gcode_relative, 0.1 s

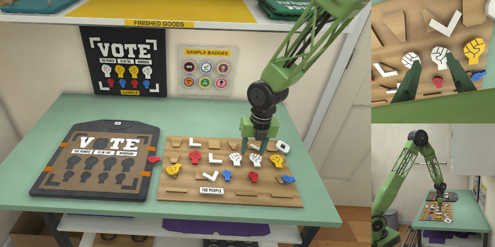R 625 -188 46, 1 0 -100, -84 -54 0, 53. Base. Camera 487 472 648, 42 -67 -61, -84 -54 2

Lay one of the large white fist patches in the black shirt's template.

G91 G1 X-2.9 Y-1.3 Z-1.6
